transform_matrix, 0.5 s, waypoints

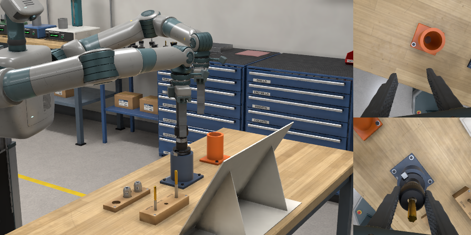R 652 23 183, 0 0 -100, 42 -91 0, 47. L 651 304 188, 0 0 -100, 18 -98 0, 58. Camera 1177 -1826 792, -27 92 -28, 96 28 -1
right matrix: 0.909 0.418 0.000 0.652 0.418 -0.909 -0.001 0.023 0.000 0.001 -1.000 0.183; gripper: 0.047
left matrix: 0.984 0.180 -0.001 0.651 0.180 -0.984 -0.003 0.304 -0.001 0.003 -1.000 0.188; gripper: 0.058

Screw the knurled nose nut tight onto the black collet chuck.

right matrix: 0.908 0.418 0.001 0.652 0.418 -0.908 0.000 0.023 0.001 0.001 -1.000 0.167; gripper: 0.037
left matrix: 0.984 0.181 0.001 0.651 0.181 -0.984 -0.002 0.304 0.000 0.002 -1.000 0.188
